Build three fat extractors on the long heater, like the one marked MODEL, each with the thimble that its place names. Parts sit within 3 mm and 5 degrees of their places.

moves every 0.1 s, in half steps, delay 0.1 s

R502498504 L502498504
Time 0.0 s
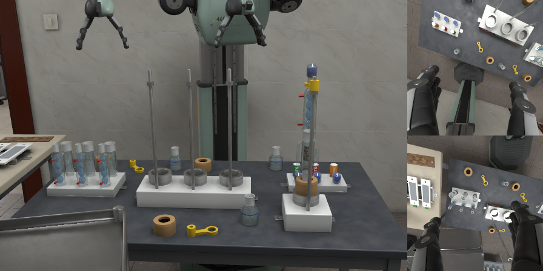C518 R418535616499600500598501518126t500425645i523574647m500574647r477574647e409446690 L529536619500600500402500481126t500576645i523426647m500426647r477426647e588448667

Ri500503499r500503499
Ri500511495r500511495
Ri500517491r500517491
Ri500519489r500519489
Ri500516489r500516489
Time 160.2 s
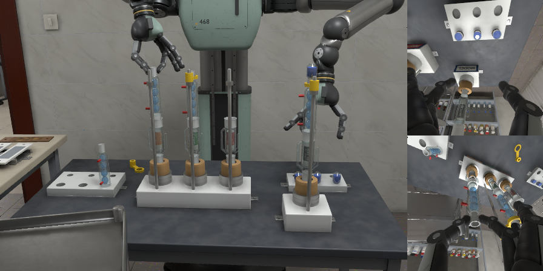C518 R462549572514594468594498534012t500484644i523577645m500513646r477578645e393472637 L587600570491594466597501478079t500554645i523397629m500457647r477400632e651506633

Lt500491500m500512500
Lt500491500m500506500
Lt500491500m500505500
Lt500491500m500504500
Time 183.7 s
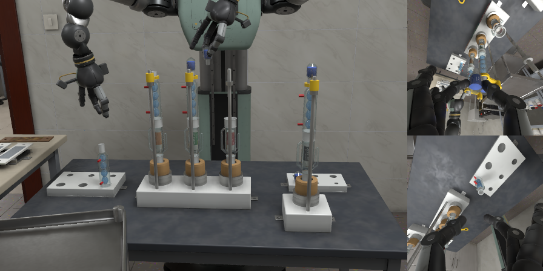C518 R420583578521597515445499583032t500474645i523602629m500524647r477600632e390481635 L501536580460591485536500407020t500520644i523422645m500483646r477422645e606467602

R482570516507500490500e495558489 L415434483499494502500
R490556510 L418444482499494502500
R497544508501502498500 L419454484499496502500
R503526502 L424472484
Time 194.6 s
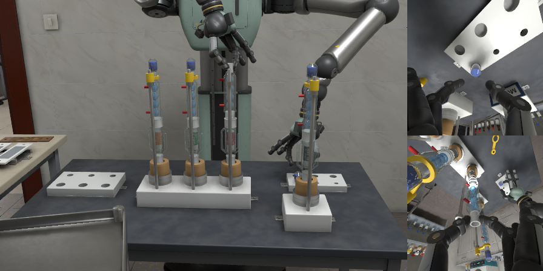C518 R517547565526594478570498572011t500484644i523586642m500513646r477579645e432464613 L574629582480597483564500423039t500529645i523397629m500472646r477398629e642513620

hold
R498500503
hold
hold
R498504503
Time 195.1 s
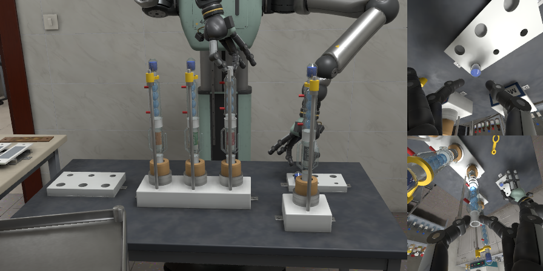C518 R517549565526594477570498572011t500484644i523586642m500513646r477579645e432465612 L574629582480597483564500423039t500529645i523397629m500472646r477398629e642513621

R498510503t500520491m500471485
R498512503t500507497m500489496
R499510502t500499500m500499500
Rm500500499
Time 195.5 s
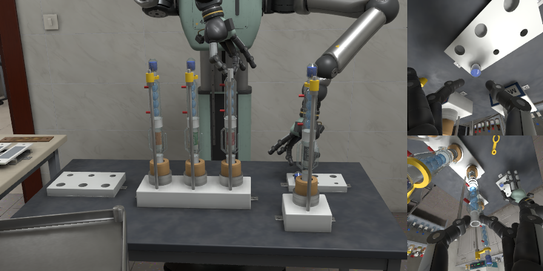C518 R517551566526594477570498572012t500484644i523586642m500514646r477579645e432466612 L574629582480597483564500423039t500529645i523397629m500472646r477398629e642513621

R496500502t500499500m500500499
hold
R498498503t500497500m500502500
R498488503t500492500i500505496m500507500r500508496
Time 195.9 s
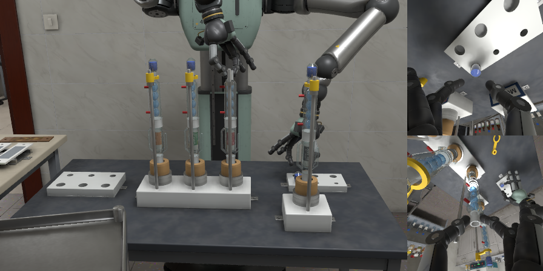C518 R517552565526594477570498572016t500482644i523586642m500516646r477579645e431466611 L574629582480597483564500423039t500529645i523397629m500472646r477398629e642513621

R498476503t500491500i500509494m500509500r500514492
R497464508t500494501i500513491m500506501r500513492
R495458518t500498501i500510492r500511493e497474515
R488468538t500498500m500502500r500509493
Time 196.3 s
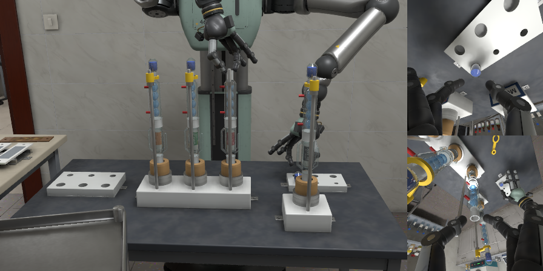C518 R516548566526594477570498572031t500475644i523595636m500523646r477591639e431464613 L574629582480597483564500423039t500529645i523397629m500472646r477398629e642513621

R481488560500498500500t500499500i500504497r500509493
R474506577500492500500i500506495m500501500
R472520587500488500500
R480540583502486501500e471512507
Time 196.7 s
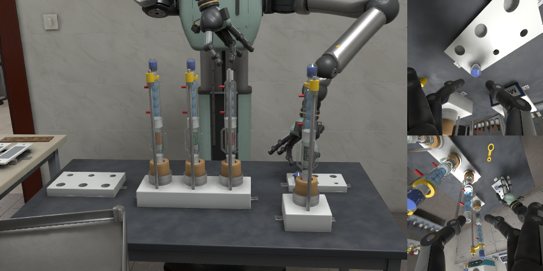C518 R513544577527594478568498573034t500473645i523598633m500525646r477601631e425461617 L574629582480597483564500423039t500529645i523397629m500472646r477398629e642513620

R490560571501484503500r500501499
R502580557499480502500
R510594543500478500500
R513602533500478500500e516560465
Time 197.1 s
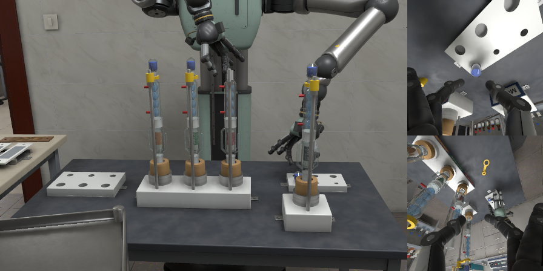C518 R511557593528594481558499581034t500473645i523602629m500525647r477602630e421466616 L574629582480597483564500423039t500529645i523397629m500472646r477398629e642513620

R516602523500480500500e524562465
R519604518500478500500e526570465
R521604515498478499500e524574468
R522604510498478499500
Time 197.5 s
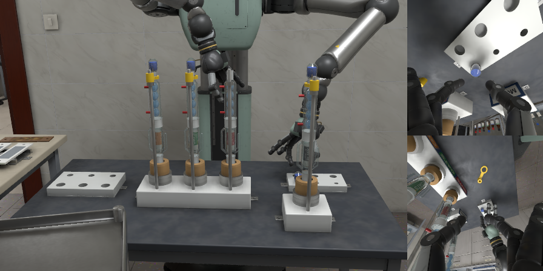C518 R515580598530594486544499590034t500473645i523602629m500525647r477603629e426480608 L574629582480597483564500423039t500529645i523397629m500472646r477398629e642513620

R522602507498480499500
R522602507498480499500
R523606509500478500500e536576483
R522602507500480500500e540566488
